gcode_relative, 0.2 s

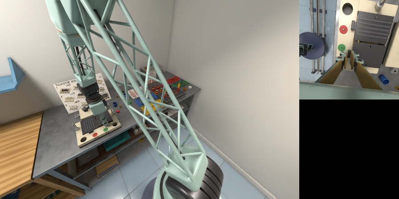R 658 169 87, 1 -1 -100, 100 -1 1, 11. Base. Camera 50 161 743, 63 -44 -64, -57 -82 0

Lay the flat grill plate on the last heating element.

G91 G1 X0.1 Y0.1 Z-3.9 A0.1 B-0.1 C0.0 S0.0
